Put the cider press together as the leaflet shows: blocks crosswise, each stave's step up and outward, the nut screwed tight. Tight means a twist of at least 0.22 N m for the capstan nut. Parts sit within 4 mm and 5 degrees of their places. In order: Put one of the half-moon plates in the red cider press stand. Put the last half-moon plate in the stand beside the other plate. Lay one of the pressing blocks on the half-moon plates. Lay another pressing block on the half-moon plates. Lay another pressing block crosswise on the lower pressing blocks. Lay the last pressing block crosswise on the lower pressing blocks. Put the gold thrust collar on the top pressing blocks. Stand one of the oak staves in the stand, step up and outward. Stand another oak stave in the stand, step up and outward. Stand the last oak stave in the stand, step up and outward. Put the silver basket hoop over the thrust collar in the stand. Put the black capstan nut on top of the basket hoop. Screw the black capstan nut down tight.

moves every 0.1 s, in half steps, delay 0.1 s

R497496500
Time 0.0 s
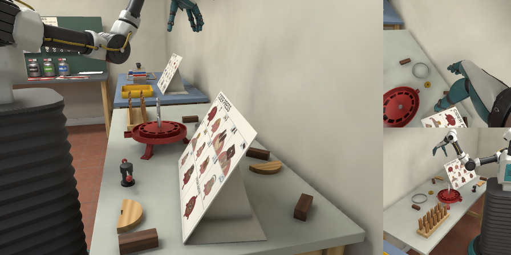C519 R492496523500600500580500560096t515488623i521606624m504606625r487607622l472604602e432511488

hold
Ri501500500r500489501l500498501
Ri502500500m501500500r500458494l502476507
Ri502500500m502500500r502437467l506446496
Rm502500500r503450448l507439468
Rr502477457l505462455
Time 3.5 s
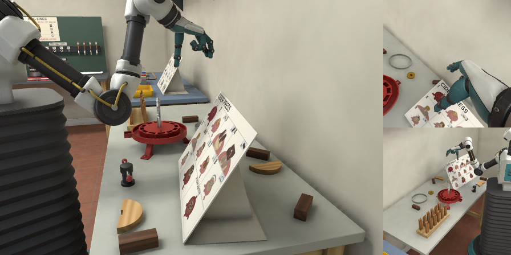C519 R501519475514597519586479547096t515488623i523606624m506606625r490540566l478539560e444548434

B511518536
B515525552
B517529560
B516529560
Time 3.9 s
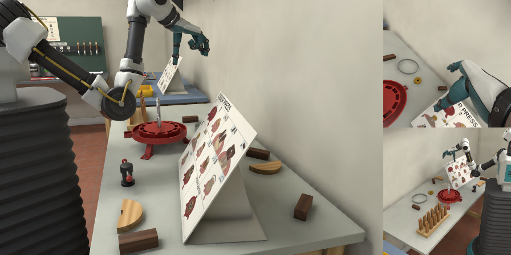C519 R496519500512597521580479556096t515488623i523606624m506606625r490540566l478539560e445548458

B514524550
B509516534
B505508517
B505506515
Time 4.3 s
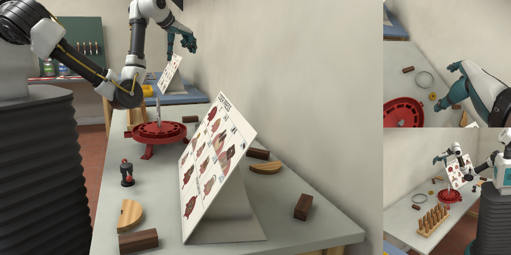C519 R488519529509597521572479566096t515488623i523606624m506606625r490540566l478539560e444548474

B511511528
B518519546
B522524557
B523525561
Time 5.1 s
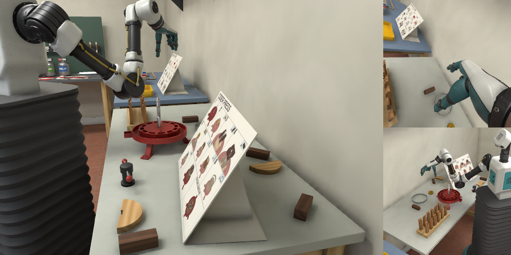C519 R468519579504597522555479581096t515488623i523606624m506606625r490540566l478539560e438548515

hold
hold
hold
hold
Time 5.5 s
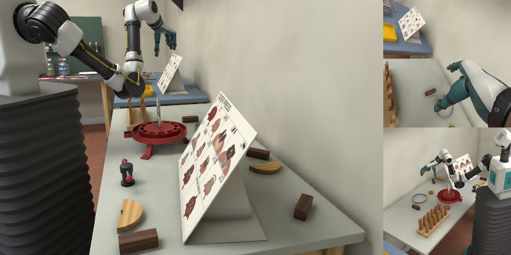C519 R469519577504597523554479581096t515488623i523606624m506606625r490540566l478539560e437548515

hold
hold
hold
hold
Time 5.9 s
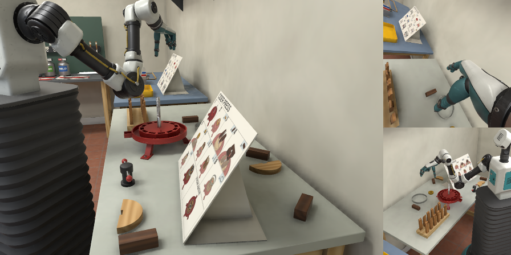C519 R468519579504597523554479581096t515488623i523606624m506606625r490540566l478539560e437548515

hold
R496498501
R496510501e504512496
R497528500e507530496
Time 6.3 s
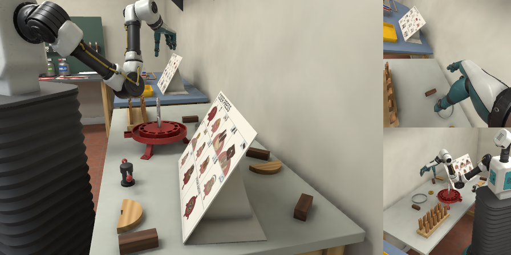C519 R468519578504597523554479581096t515488623i523606624m506606625r490540566l478539560e437549515

R497546500e510548493
R497554500e509554492
R497548500500500500500e509552492
R497542500e511546495
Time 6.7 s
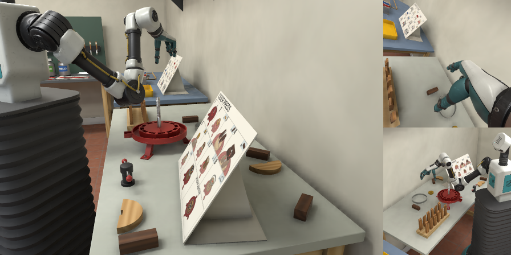C519 R468530578503597523554479581096t515488623i523606624m506606625r490540566l478539560e438560514

R496536498e513544496
R496532498e516540499
R496518498e518530505
R496502498e514514503
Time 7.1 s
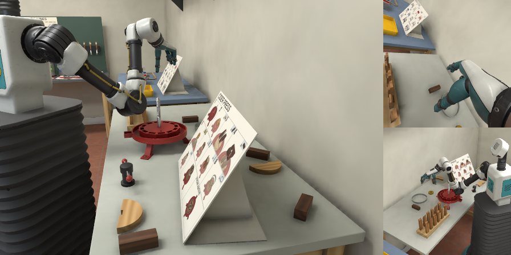C519 R468538578503597523554479581096t515488623i523606624m506606625r490540566l478539560e440568515

R496492498501500499500
hold
hold
hold
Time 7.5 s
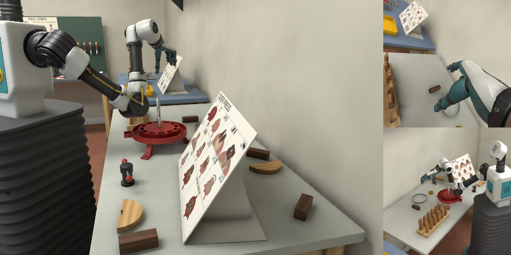C519 R468538578504597523554478581096t515488623i523606624m506606625r490540566l478539560e440568516

R512510489499508499500
R526522475500516497500
R544538459500526494500
R559548446499532493500
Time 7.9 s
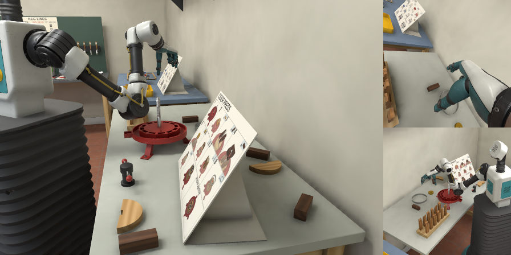C519 R472541575507597523560478577096t515488623i523606624m506606625r490540566l478539560e443570507

R570554437497538494500
R572552434494540497500
R572550434491540503500
R574550433491540505500
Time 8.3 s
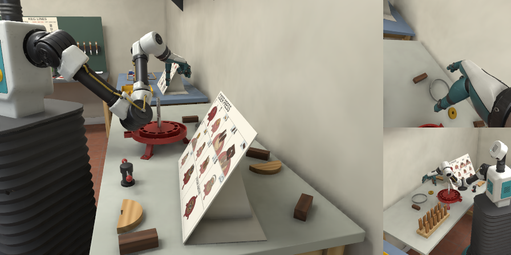C519 R487553562515597517578478559096t515488623i523606624m506606625r490540566l478539560e451568483

R575548431493540507500
R577548430493538507500
R577546430494538508500
R577548430494540508500
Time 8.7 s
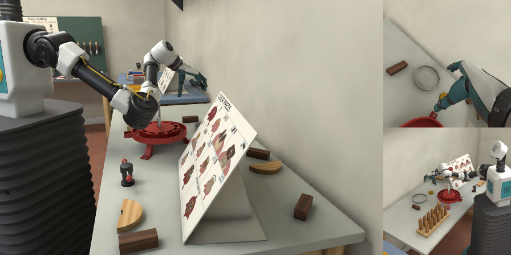C519 R503564547513599508592485536096t515488623i523606624m506606625r490540566l478539560e460552461

R577546430496540510500
R578548431496540510500
R577546430496538510500
R575548428497538508500
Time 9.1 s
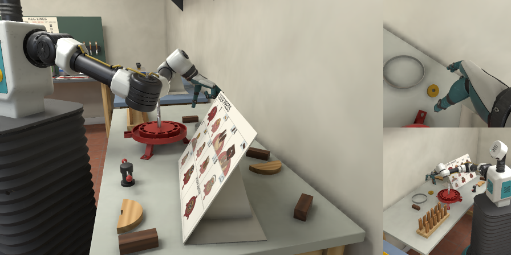C519 R520574532507600502599493509096t515488623i523606624m506606625r490540566l478539560e463541454

R573544423498536507500
R566544418500534506500
R563540410498532504500
R556538408499530501500
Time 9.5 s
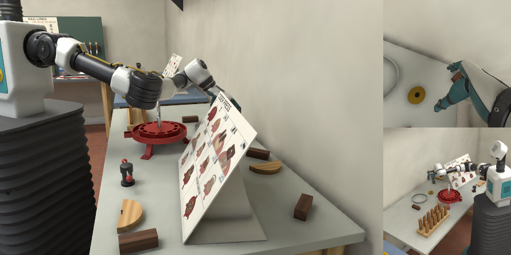C519 R535584516501600500599499484096t515488623i523606624m506606625r490540566l478539560e464536451

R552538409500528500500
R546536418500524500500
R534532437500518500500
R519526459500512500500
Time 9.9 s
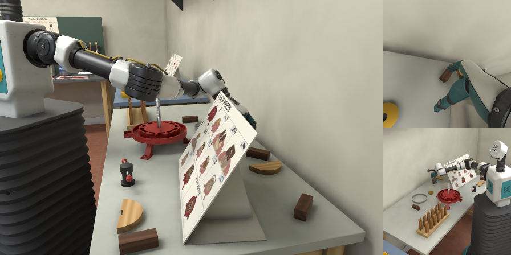C519 R545591500500600499595500468096t515488623i523606624m506606625r490540566l478539560e464534450

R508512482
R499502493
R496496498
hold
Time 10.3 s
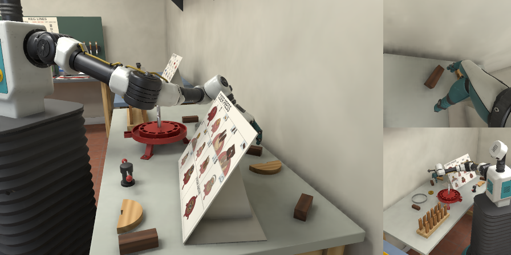C519 R548596495500600500593500463096t515488623i523606624m506606625r490540566l478539560e463538451

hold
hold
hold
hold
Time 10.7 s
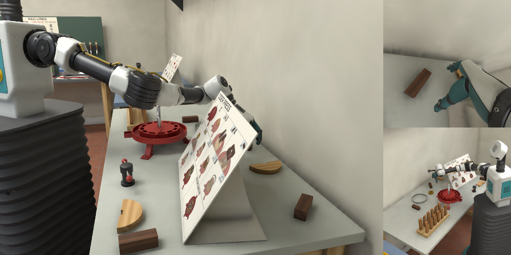C519 R548596495500600499593500463096t515488623i523606624m506606625r490540566l478539560e462539451

R499496493500508500500
R502498484500514497500
R505500473499522496500
R509502463499530496500
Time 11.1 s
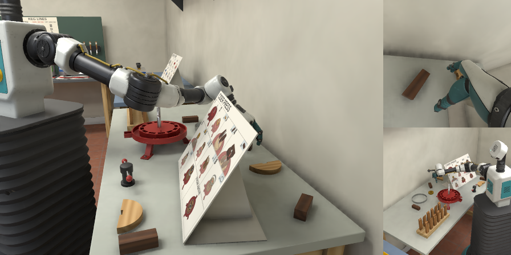C519 R549596493501600499590499457096t515488623i523606624m506606625r490540566l478539560e462541452

R511504459499536496500
R511504459496538496500
R510504458496538496500
R511506459496536496500
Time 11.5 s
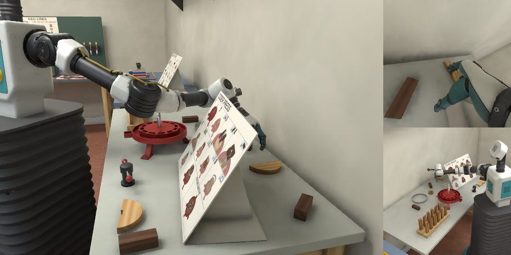C519 R552597485503600497576496435096t515488623i523606624m506606625r490540566l478539560e461549460

R511506459496536496500
R509506463496532496500
R506506472497524497500
R503506480496516498500
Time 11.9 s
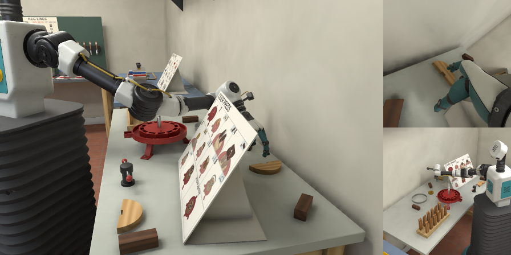C519 R555599477504600494559493419096t515488623i523606624m506606625r490540566l478539560e462552470

R499502490499510499500
R496496496499504499500
hold
hold
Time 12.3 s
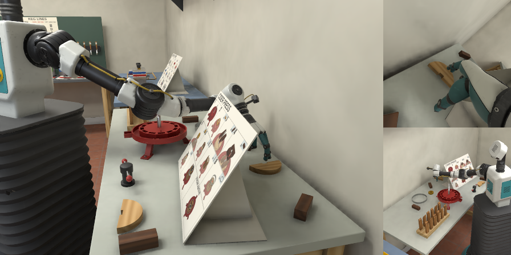C519 R556600475504600493554492416096t515488623i523606624m506606625r490540566l478539560e462553473

hold
hold
R494496500
R493496501
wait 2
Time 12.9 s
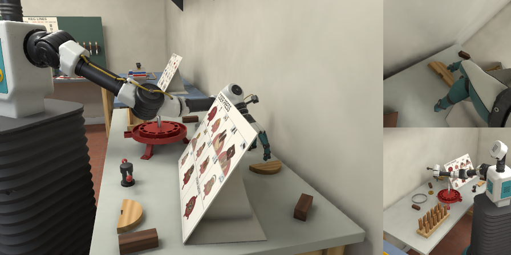C519 R555600476505600493554491416096t515488623i523606624m506606625r490540566l478539560e462553473

hold
R497508500
R497520500
R497526500501498501500
R496518498
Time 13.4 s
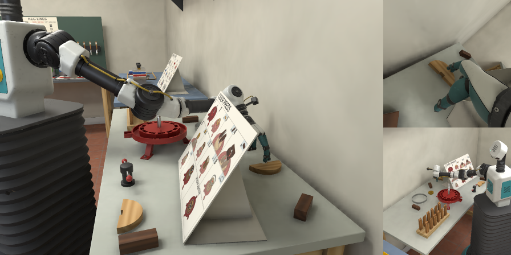C519 R556604476504600493554492416096t515488623i523606624m506606625r490540566l478539560e461554475

R494508500
R496500498
R496496498
hold
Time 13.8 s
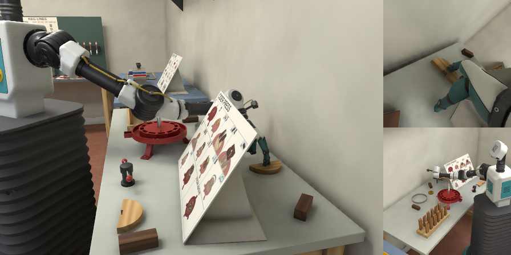C519 R556606476504600493555492417096t515488623i523606624m506606625r490540566l478539560e461555476

hold
R496496498
R496498498
R496500498
hold
R494502500
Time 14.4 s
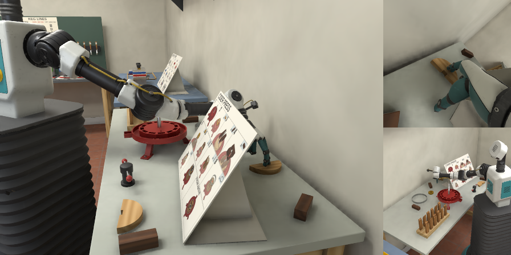C519 R556606476504600493555492417096t515488623i523606624m506607625r490540566l478539560e461555476

hold
R494502500
R490504510
R484504521
R478502529m500497501
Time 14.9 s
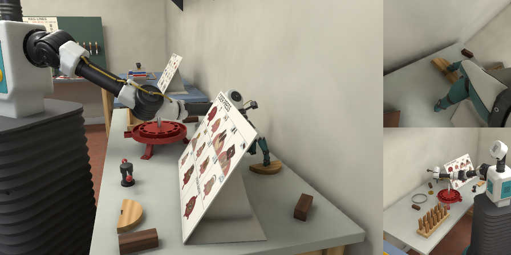C519 R555607477505600493555491417096t515488623i523606624m506610624r490540566l478539560e460556477

R477502531m500494502
R477502531m501493502
R478504532
R478504532m500491502
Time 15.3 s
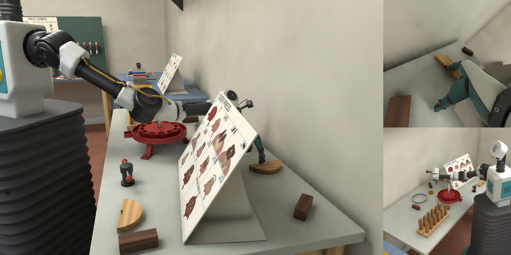C519 R551607483505600492555491417096t515488623i523606624m507611625r490540566l478539560e459558477

R478504532m500490502
R479502531m499496500
R481496529m500502499
R479498531m500504499
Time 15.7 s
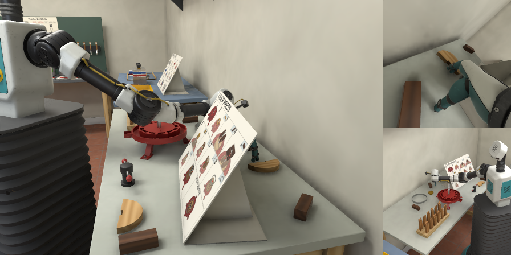C519 R548608488504600493555492417096t515488623i523606624m507602626r490540566l478539560e458560478

R478502529
R479504528m500502500
R481504529
R481502526
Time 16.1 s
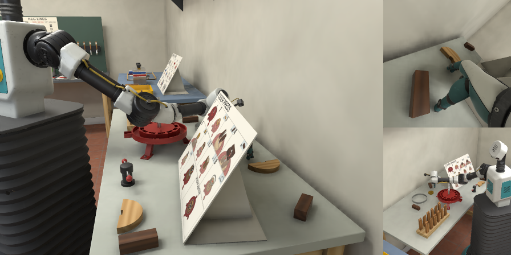C519 R544609495504600493555492417096t515488623i523606624m507606625r490540566l478539560e456563482

R484504524
R488504514
hold
hold
